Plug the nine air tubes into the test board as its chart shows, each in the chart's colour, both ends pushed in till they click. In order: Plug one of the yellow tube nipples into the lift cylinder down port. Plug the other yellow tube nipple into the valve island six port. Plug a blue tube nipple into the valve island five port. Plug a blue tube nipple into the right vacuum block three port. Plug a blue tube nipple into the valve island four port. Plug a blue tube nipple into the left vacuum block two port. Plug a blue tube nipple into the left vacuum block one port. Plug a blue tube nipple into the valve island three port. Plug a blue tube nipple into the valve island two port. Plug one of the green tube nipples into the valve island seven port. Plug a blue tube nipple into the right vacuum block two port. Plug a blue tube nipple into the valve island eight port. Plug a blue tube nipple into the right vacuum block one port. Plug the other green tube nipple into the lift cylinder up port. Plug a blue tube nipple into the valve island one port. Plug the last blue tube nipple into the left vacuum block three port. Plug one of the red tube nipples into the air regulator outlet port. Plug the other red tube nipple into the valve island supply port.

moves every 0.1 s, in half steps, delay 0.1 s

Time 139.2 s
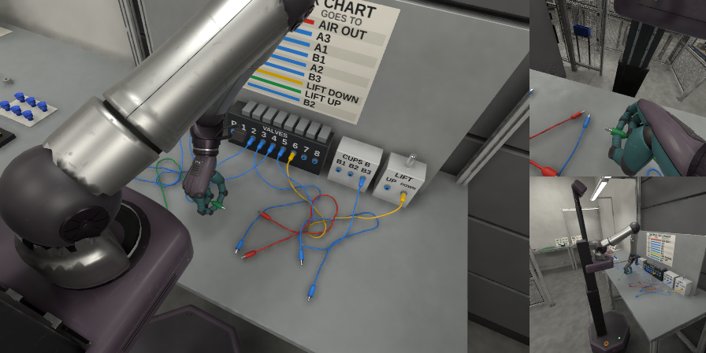C549 R482656359538592489453509412001t518535606i519557607m507544564r490541557l479541551e503533356

R553490530508448496500
R553492530508448496500
R551494530510450497500m500501499r500502499l500501500
R551496530510450497500
R549498529509450499500
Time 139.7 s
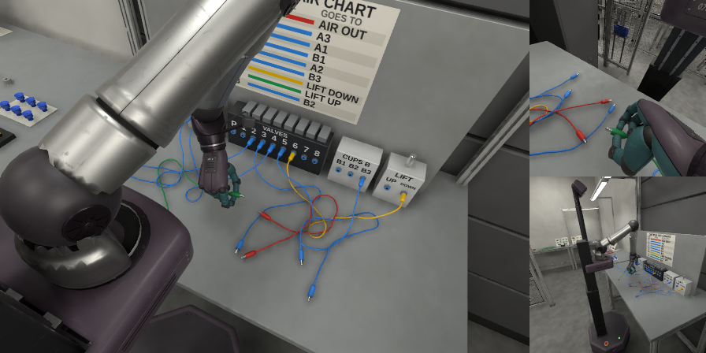C549 R492655366540591509486516402001t518535606i519557607m506545562r490543556l478542551e500529356

R549496529509450499500
R549498529509450499500
R551496530511450500500
R551496530510448502500
R551496530510448502500
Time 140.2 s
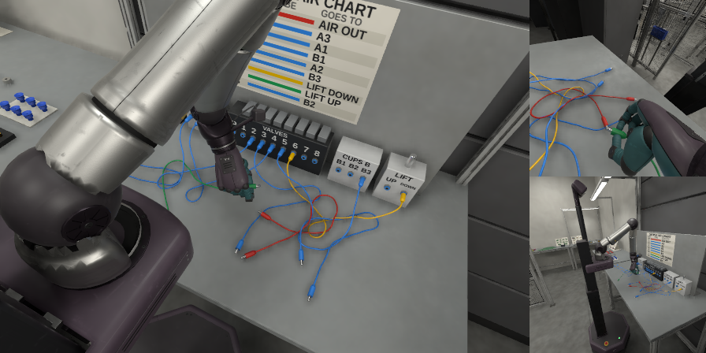C549 R503655374533590529522522405001t518535606i519557607m506545562r490543556l478542551e500525353

R551498530507450503500
R553498530507450503500t501508496i502491495
R553498530507450503500t501507497i501492496
R555498531509450504500
R556498532509450505500t501509496i502491495
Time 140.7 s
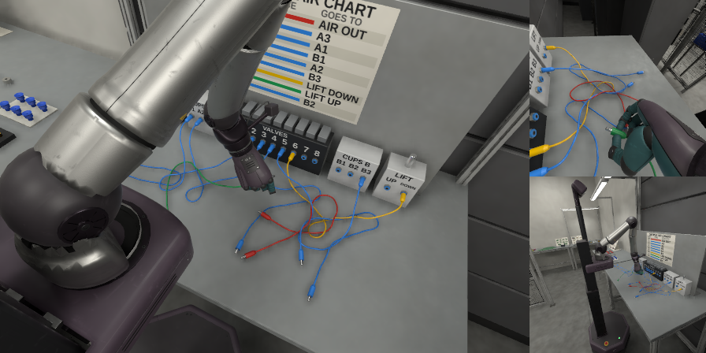C549 R512654380520589541549527417001t518535606i519557607m506545562r490543556l478542551e502523348

R558498534509450505500t501511494i502489494
R559500535509450505500t502513493i503488493
R561502538507448505500t502514492i503487492
R564506539506448507500t502516491i503485491
R567512542506450507500
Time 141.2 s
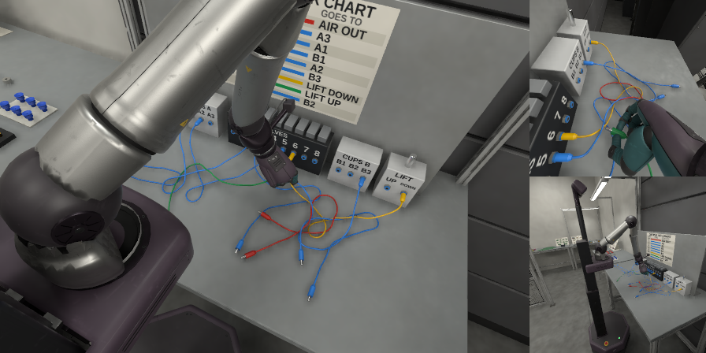C549 R523655388501587549573533440001t519535606i519556607m506545562r490543556l478542551e506522342

R564530545506452507500t502517491e541538481
R557544547504458506500
R546546547503470503500
R534536545
R520520531
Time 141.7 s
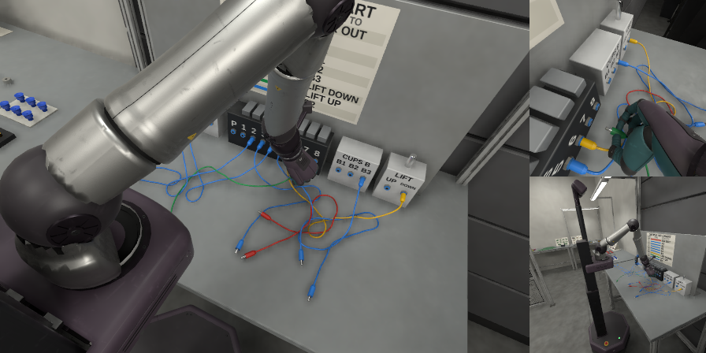C549 R534663398485585550585537462001t519535606i519556608m506545562r490543556l478542551e512530341

Rt502514492
Rt501510495i501490494r500501499
Rt501507497i501492496
hold
hold
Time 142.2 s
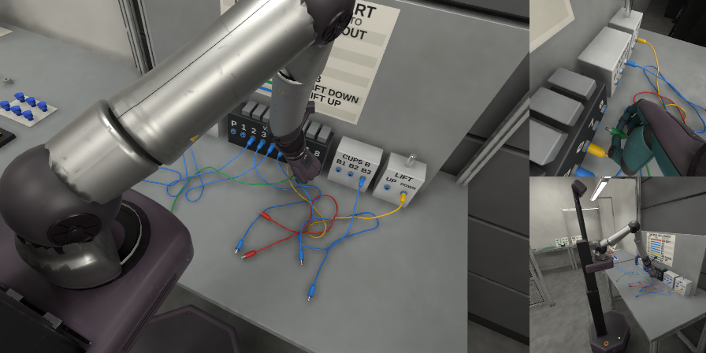C549 R534663399485585550585537462001t519534606i519556608m506545562r490544555l478542551e513531342

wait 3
R498498499
hold
hold
R500500506497496501500
R500500513497494503500
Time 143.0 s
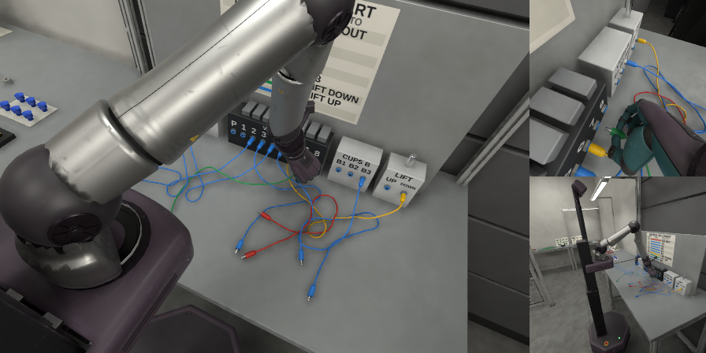C549 R534663400484586549585537462002t519534606i519556608m506545562r490544555l478542551e513531343

R503500516497494503500
R503500516
R505498515
R505498515
R504498517
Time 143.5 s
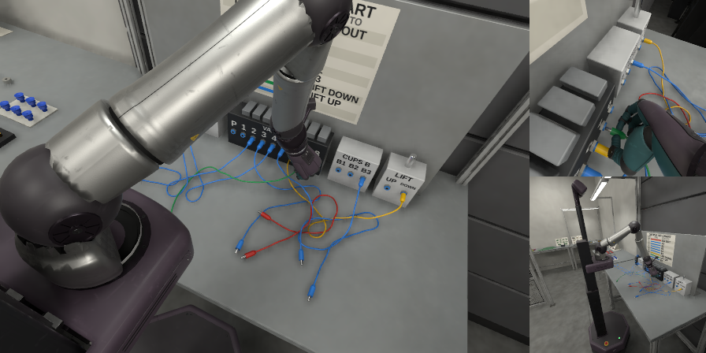C549 R535663403482586548585538464002t519534606i519556608m506545562r490544555l478542551e512532344

R504498518
R504498523t501510495i502491495r500499500
R502498522t501511494i502489493
R502496522t502513493i502487492
R502496524t503514493i502486491
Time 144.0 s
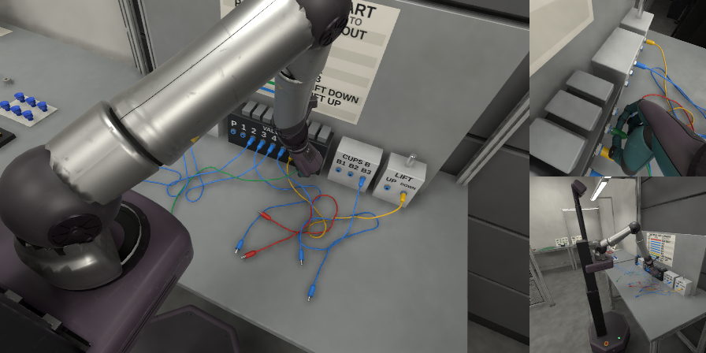C549 R536663405482586548585538463001t518535605i520557608m506545562r490543556l478542551e512534345

Rt503515492i502484490
Rt504516492
R499496515
Ri503484490
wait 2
R496498511t502508497i502491496
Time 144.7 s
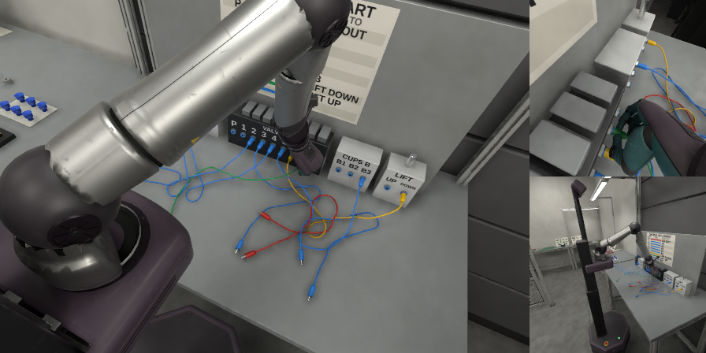C549 R536663406482586548585538463000t517536605i519557608m506545562r490543556l478542551e512534345

R493498506t501500500i500499500
R492498504t500498501i500502500
R491498501t500496501i499503500
Rt499491500i499508499m500499503r500499502l500499501
R494496493t500492502i499509499m500499506r500497503l501498505
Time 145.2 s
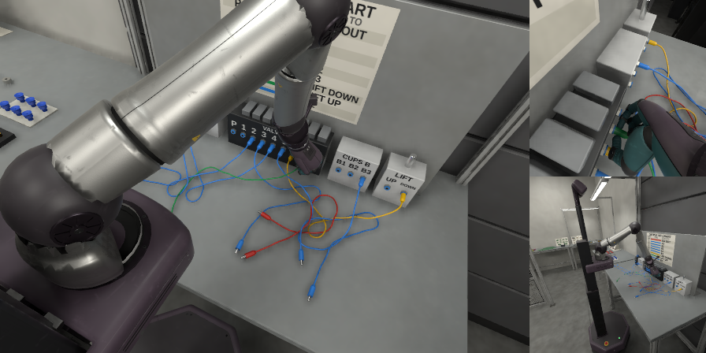C549 R536663407482586548585538464010t517529606i518564608m506545564r490542557l478541552e512533345

R498480482t500496500i499508499r500498506l500499503
R505462470500502500500i499502500m500500506r500499504l501498505
R507452458499514497500m500500506l500499504
R506452449500528496500i500498501r500500502
R503462446498542495500m500500503r500500502
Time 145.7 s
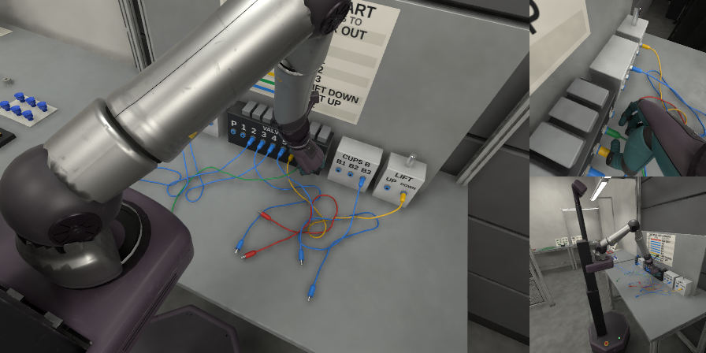C549 R537657401485586549583537459014t517527606i517568608m506544573r490540562l478539558e510527342

R502472443498548495500i500499500r500500502l501500502
R501482445496550494500r500500502
R501488445496550494500r500500502
R500492449495550496500r500500502
R499494451495550496500
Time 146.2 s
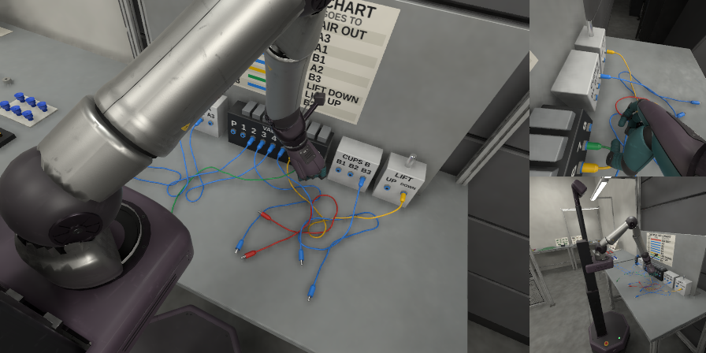C549 R538653391505587548567533433014t517527606i517567608m506544574r490540565l479539560e507523342

R499496452495550496500
R500498455495550496500
R500500455495550496500
R499500457494550498500
R499502457494550498500
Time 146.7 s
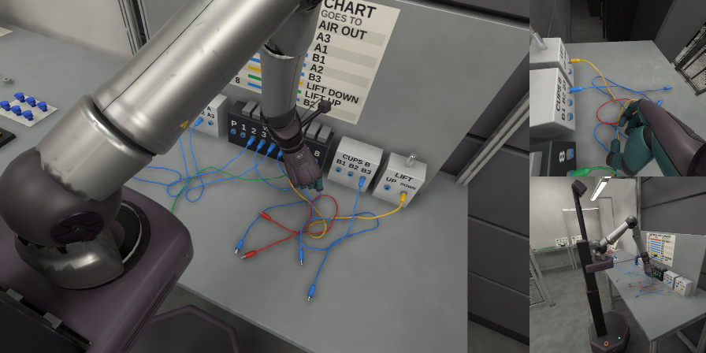C549 R539653382522589541541529414014t517527606i517567608m506544574r490540566l479539560e506523343

R498502459494550498500
R498504459494550498500
R500504460494550498500
R500504460494550500500
R500504461494550500500
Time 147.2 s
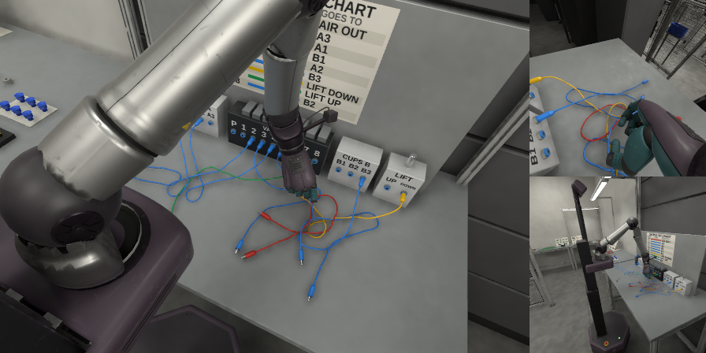C549 R539654373535589528510526404014t517527606i517567608m506544574r490540566l479539560e507525344

R500504461494550500500
R500504461494550500500
R500504461493550502500
R500504461493550502500
R500504461495550502500
